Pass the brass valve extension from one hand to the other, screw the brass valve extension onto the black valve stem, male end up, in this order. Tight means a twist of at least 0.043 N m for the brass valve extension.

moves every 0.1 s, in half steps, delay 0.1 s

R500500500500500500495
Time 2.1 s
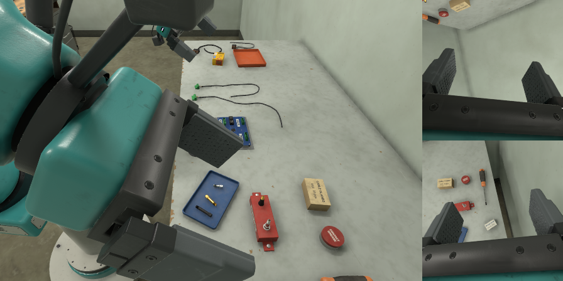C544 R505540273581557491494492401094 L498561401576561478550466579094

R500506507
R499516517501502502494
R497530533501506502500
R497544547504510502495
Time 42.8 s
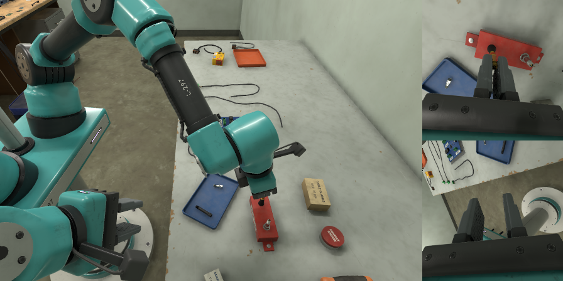C544 R469591298541569559494567426030 L534623328526597501505500400006

L502502506500580500500
L502502506500576500500
L503502505502572499500
L503502505502572499500
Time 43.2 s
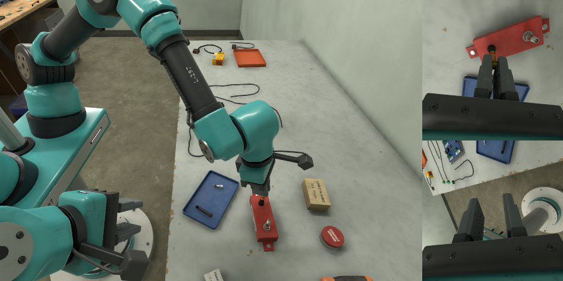C544 R469591298541569559493567426030 L534623330521597485442500418006

L503502505502570499500
L505502504502570499500
L505502504503572501500
L504502502502574499500
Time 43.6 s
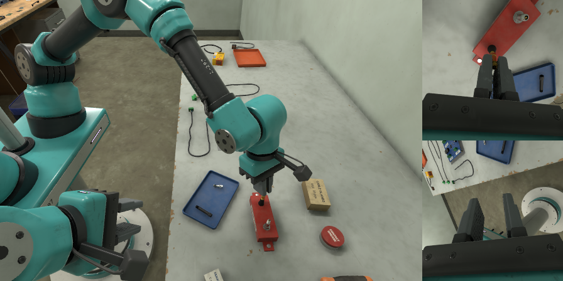C544 R469591298541569559493567426030 L535623330512597477411500454006

L506502501502576499500
L506502501502578499500
L506502501500574500500
L504502500502564499513
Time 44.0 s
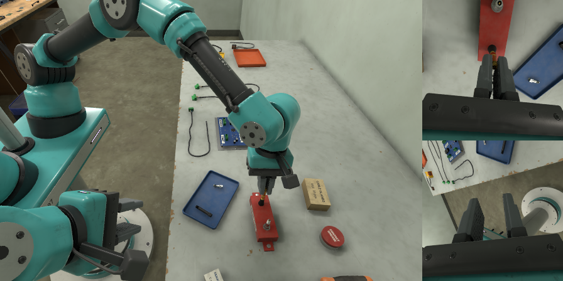C544 R469591298541569559493567426030 L536623330498597474400500510006

L503502501502538499500
L500502500500506500500
L500498500500472500500
L497498499500448500500
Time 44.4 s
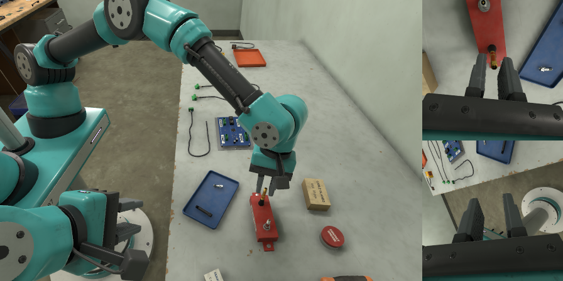C544 R469591298541569559494567426030 L536624331493597475404500528019

L496498500500432500500
L494500499500424500500
L493498497500422500500
L493500497500424500500
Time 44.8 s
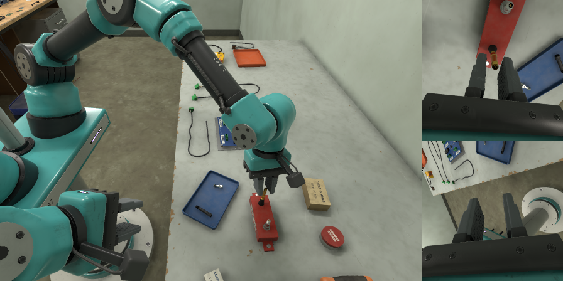C544 R469591298541569559493567426030 L535624330506597475403500477019

L494500499500428500500
L496500498498428501500
L498498497498428501500
L498500497500428500500
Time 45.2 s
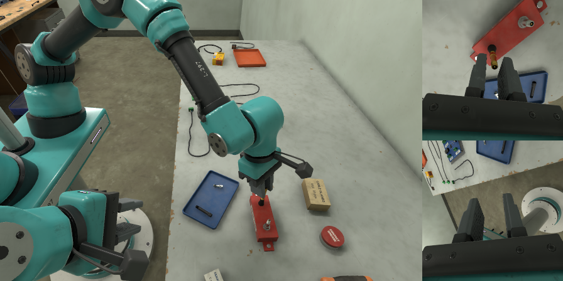C544 R469591298541569559493567426030 L534623330518597482430500429019

L497502495500428500500
L497500495500424500500
L498500494500422500500
L500500493500416500500
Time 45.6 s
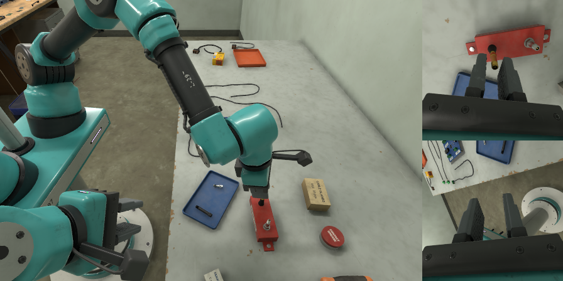C544 R469591298541569559493567426030 L534623329525597495478500402019

L501502494498410501500
L501500494498402501500
L503498493500394500500
L505500492500390500500
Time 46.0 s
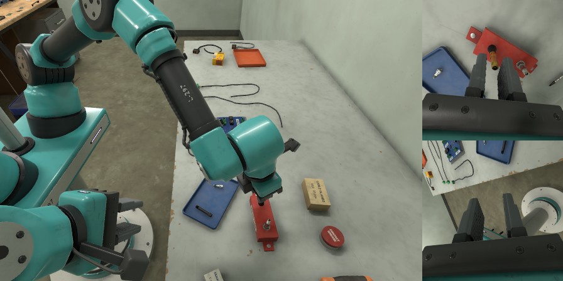C544 R469591298541569559493567426030 L534623327521597514556500417019

L506502494500390500500
L507502496501392502500
L505500497501408502500
L504500500500430500500
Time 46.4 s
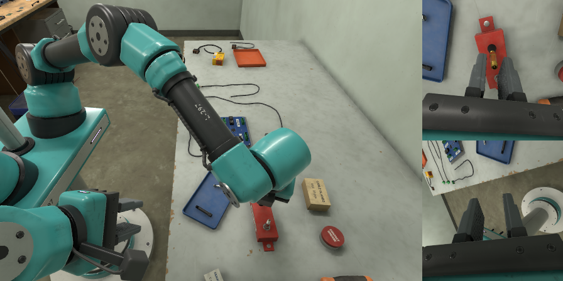C544 R469591298541569559493567426030 L535623326506597525596500474019

L503500501500462500500
L501502502500488500500
L500500500
hold
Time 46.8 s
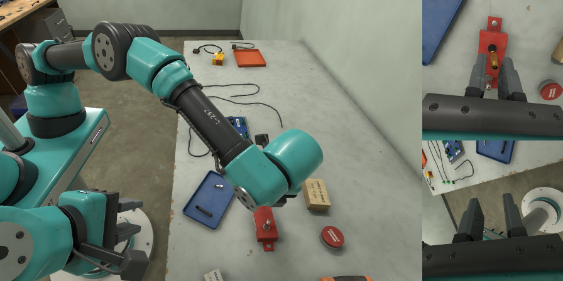C544 R469591298541569559493567426030 L536623326500597526600500498019

L502500499500500500481
L500500500500502500500
L500500500500508500500
L498500501500530500500
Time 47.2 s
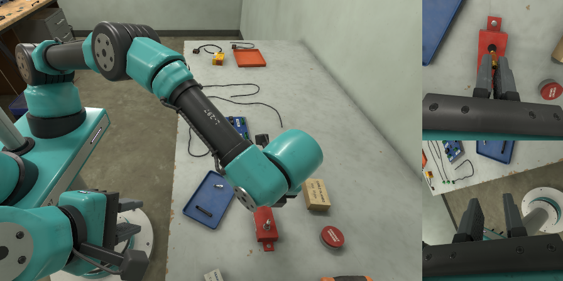C544 R469591298541569559493567426030 L536623326501597526600500497007

L496500500500554500500
L494500502500582500500
L495500503500602500500
L494500506500608500500
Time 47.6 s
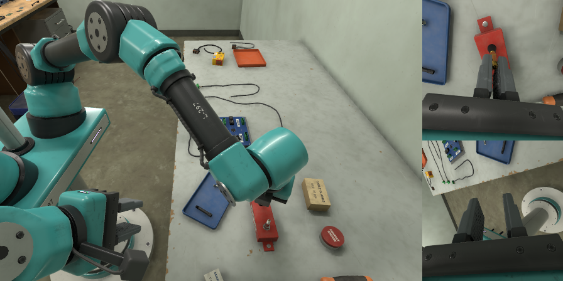C544 R469591298541569559494567426030 L535623327515597521581500441006

L494500506502608499500
L497500507502606499500
L500500507500602500500
L500500507500592500500
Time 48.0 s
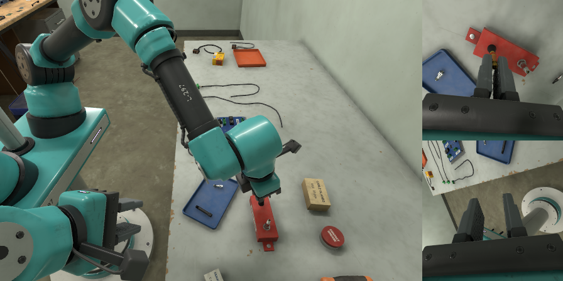C544 R469591298541569559494567426030 L534623328525597506523500403006

L502500506502584499500
L502500506502580499500
L503500505502576499500
L503500505502572499500
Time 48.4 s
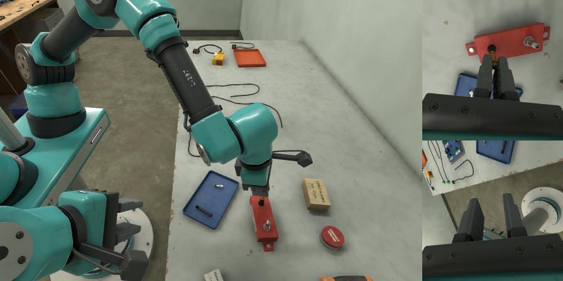C544 R469591298541569559493567426030 L534623329524597489460500408006

L505500504502572499500
L505500504502570499500
L505500504502572499500
L506500501502572499500
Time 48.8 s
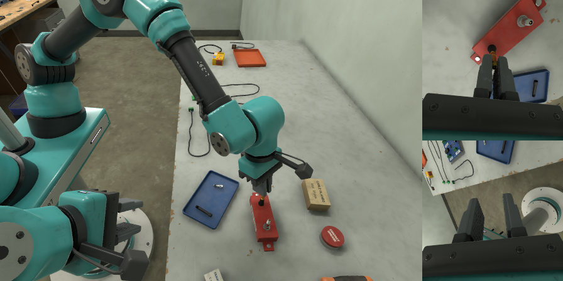C544 R469591298541569559493567426030 L535623330515597479418500442006

L506500501502572499500
L506500501500576500500
L507500500500578500500
L506500498501574497500
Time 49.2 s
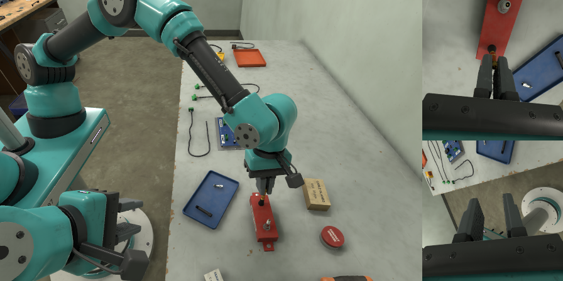C544 R469591298541569559493567426030 L536623331500597474400499495006

L506500498501564497512
L504500500499538498500
L500500500499506498500
L498500501500472500500
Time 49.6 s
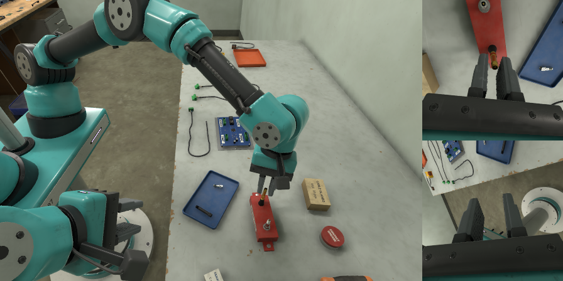C544 R469591298541569559493567426030 L536624330492597475405500531018

L497500499500448500500
L496500500500432500500
L493500500500424500500
L494498499500422500500
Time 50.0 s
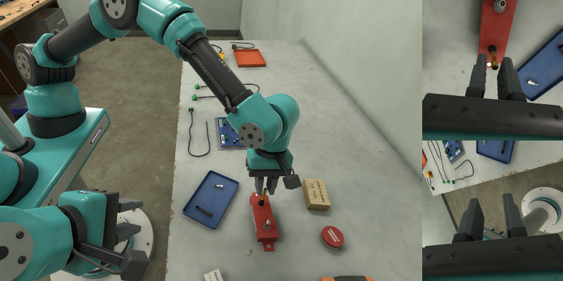C544 R469591298541569559494567426030 L536624331504597475401500484018

L494500499500424500500
L496500498500426500500
L495500496500428500500
L495498496500428500500
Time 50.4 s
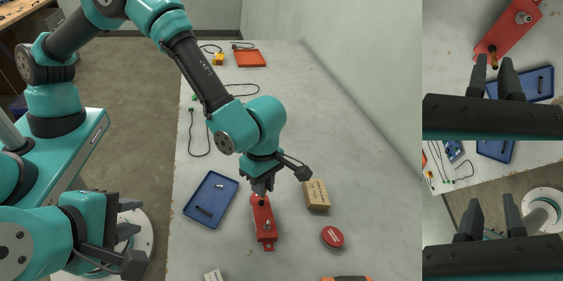C544 R469591298541569559493567426030 L534623330517597481425500434018

L498500497498428501500
L498502497498426501500
L497500495500424500500
L498500494500422500500
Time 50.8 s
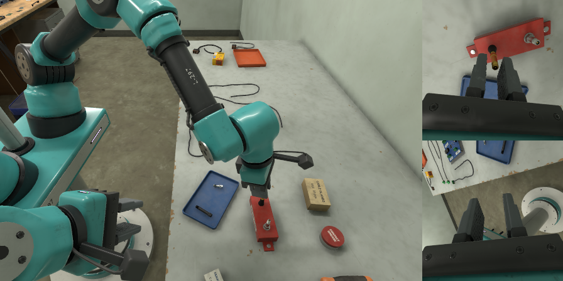C544 R469591298541569559493567426030 L534623329524597491464500407018

L500500493500418500500
L501502494500410500500
L502500492500402500500
L503500493500394500500
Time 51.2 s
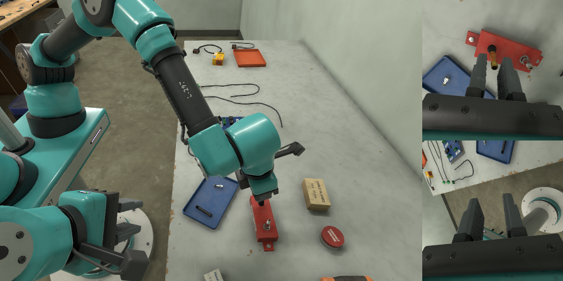C544 R469591298541569559493567426030 L534623328525597508529500404018

L503500493500392500500
L506500494500390500500
L507500496498392501500
L506502498500408500500
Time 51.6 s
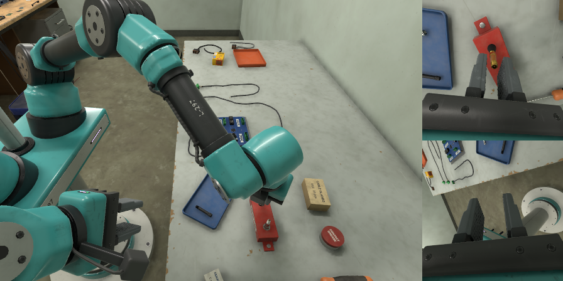C544 R469591298541569559493567426030 L535623326511597523590500456018

L504500500500430500500
L502500499500460500500
hold
hold
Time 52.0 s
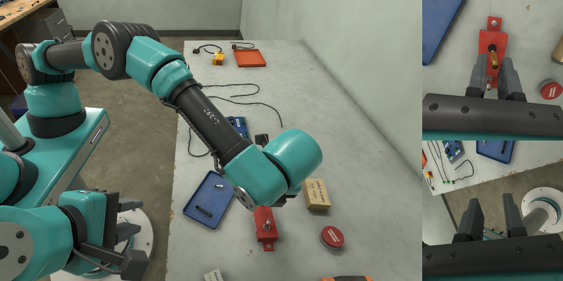C544 R469591298541569559493567426030 L536623326501597526600500498018

hold
L503500501500502500481
L501500502500508500500
L498502501500528500500
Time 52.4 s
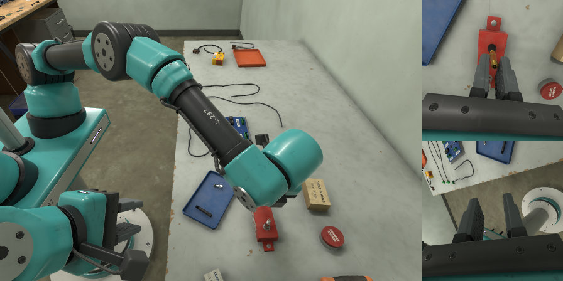C544 R469591298541569559493567426030 L536623326501597526600500496007

L498502501500554500500
L497502502500582500500
L495502503500602500500
L494502506500610500500
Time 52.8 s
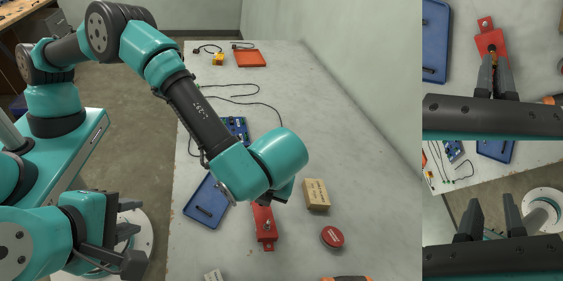C544 R469591298541569559494567426030 L535623327513597522587500451006

L497502507500612500500
L497502507502606499500
L500502507502604499500
L500502507500594500500
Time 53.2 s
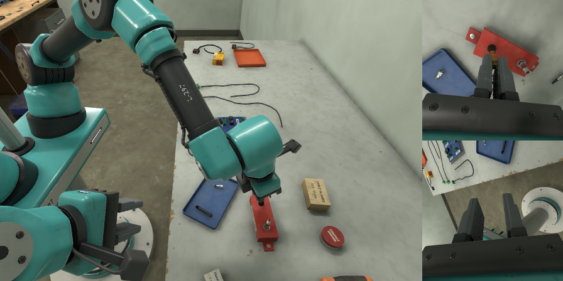C544 R469591298541569559494567426030 L534623328525597504514500401006

L502502506500584500500
L502502506502580499500
L503502505502576499500
L504502507500574500500
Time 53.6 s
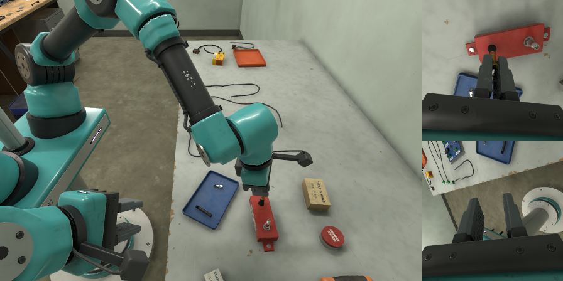C544 R469591298541569559493567426030 L534623329523597488454500411006

L505502504500572500500
L505502504502570499500
L505502504502570499500
L507502503502572499500
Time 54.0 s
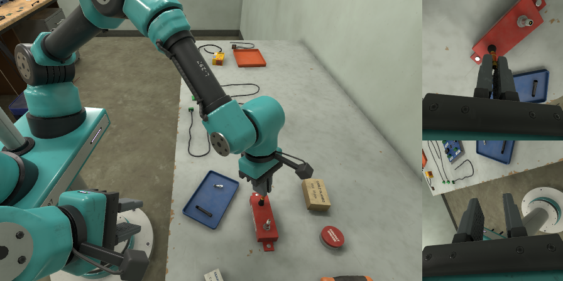C544 R469591298541569559493567426030 L535623330513597478415500448006

L507502503502574499500
L507502503500576500500
L507502500500576500500
L507502500501574497500
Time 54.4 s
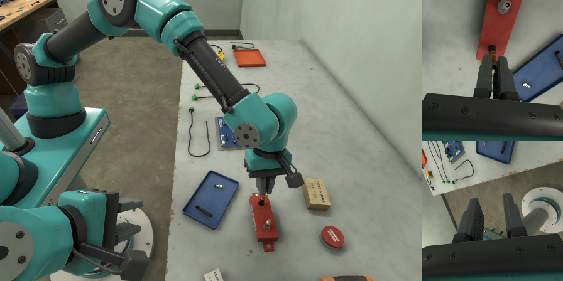C544 R469591298541569559493567426030 L536623330498597474400499503006

L506502498501564497512
L504502500500536500500
L500502500500506500500
L498498501500474500500
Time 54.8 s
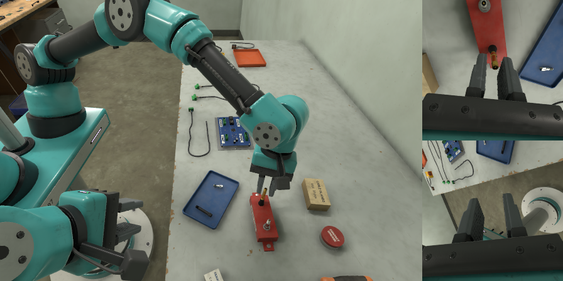C544 R469591298541569559493567426030 L537624330491597475405500532018

L497498499500448500500
L496500500500432500500
L493500500500424500500
L494498499500422500500
